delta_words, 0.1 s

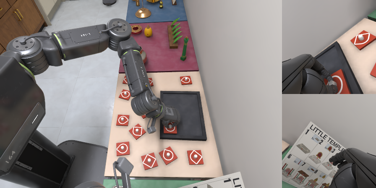R 24 426 -5, 0 100 0, 98 0 -22, 81, tips 13 -10 103, 18 89 104, 3 90 105, -11 90 102, -24 88 86. L 73 661 324, -1 100 0, -99 -1 -16, 1, tips 13 -30 105, 13 -50 105, 6 -38 53, -9 -36 47, -18 -35 43. Base. Camera 703, -6 80 60, 100 7 0

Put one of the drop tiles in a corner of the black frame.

R right 0 L left 1 down 6 near 1 tipaway 0 close 1t501491497i502508497m500500500r500501500l500500500 B500500500
